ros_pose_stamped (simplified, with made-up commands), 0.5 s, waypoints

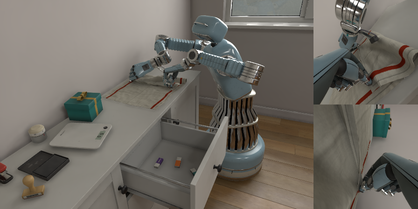R 711 14 248, 45 -66 -60, 82 57 -1, 0, tips 17 76 127, 18 91 127, 7 71 67, -10 65 58, -22 62 51. L 502 176 250, 10 13 -99, -75 66 1, 0, tips 19 -81 126, 18 -96 128, 6 -70 72, -9 -64 58, -22 -62 51. Camera 699 1405 806, -8 -88 -48, -99 13 -7
right_pose: {position: {x: 0.7113, y: 0.0137, z: 0.2480}, orientation: {x: 0.415, y: 0.793, z: -0.209, w: 0.393}}
right_gripper: {position: 0.0000}
right_thumb: {thumb_x: 0.0171, thumb_y: 0.0761, thumb_z: 0.1268}
right_index: {index_x: 0.0184, index_y: 0.0912, index_z: 0.1268}
right_middle: {middle_x: 0.0074, middle_y: 0.0708, middle_z: 0.0673}
right_ring: {ring_x: -0.0102, ring_y: 0.0645, ring_z: 0.0575}
right_little: {little_x: -0.0218, little_y: 0.0621, little_z: 0.0512}
left_pose: {position: {x: 0.5018, y: 0.1757, z: 0.2502}, orientation: {x: -0.411, y: 0.908, z: 0.038, w: 0.075}}
left_gripper: {position: 0.0000}
left_thumb: {thumb_x: 0.0188, thumb_y: -0.0813, thumb_z: 0.1258}
left_index: {index_x: 0.0178, index_y: -0.0962, index_z: 0.1280}
left_middle: {middle_x: 0.0064, middle_y: -0.0702, middle_z: 0.0716}
left_ring: {ring_x: -0.0095, ring_y: -0.0643, ring_z: 0.0577}
left_little: {little_x: -0.0217, little_y: -0.0620, little_z: 0.0514}

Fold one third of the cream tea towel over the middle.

right_pose: {position: {x: 0.7115, y: 0.0137, z: 0.2480}, orientation: {x: 0.415, y: 0.793, z: -0.209, w: 0.394}}
right_thumb: {thumb_x: 0.0171, thumb_y: 0.0891, thumb_z: 0.1218}
right_index: {index_x: 0.0206, index_y: 0.0787, index_z: 0.1219}
right_middle: {middle_x: 0.0078, middle_y: 0.0689, middle_z: 0.0662}
right_ring: {ring_x: -0.0101, ring_y: 0.0646, ring_z: 0.0575}
right_little: {little_x: -0.0209, little_y: 0.0615, little_z: 0.0514}
left_pose: {position: {x: 0.5022, y: 0.1757, z: 0.2500}, orientation: {x: -0.411, y: 0.908, z: 0.038, w: 0.075}}
left_thumb: {thumb_x: 0.0172, thumb_y: -0.0952, thumb_z: 0.1202}
left_index: {index_x: 0.0205, index_y: -0.0785, index_z: 0.1217}
left_middle: {middle_x: 0.0068, middle_y: -0.0691, middle_z: 0.0679}
left_ring: {ring_x: -0.0096, ring_y: -0.0641, ring_z: 0.0580}
left_little: {little_x: -0.0211, little_y: -0.0620, little_z: 0.0512}
